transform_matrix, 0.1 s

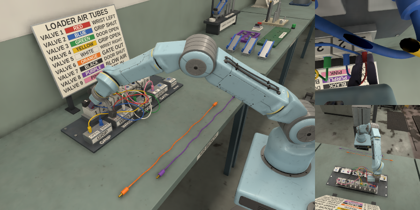R 794 187 936, 65 1 -76, -2 100 -1, 12. Base. Camera 160 735 1472, 42 -71 -57, -87 -49 -3
matrix: -0.763 -0.021 0.646 0.794 -0.020 1.000 0.009 0.187 -0.646 -0.006 -0.763 0.936; gripper: 0.012
base: 0.000 0.000 0.000

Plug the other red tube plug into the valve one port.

matrix: -0.781 -0.018 0.624 0.793 -0.017 1.000 0.008 0.187 -0.625 -0.005 -0.781 0.924; gripper: 0.000
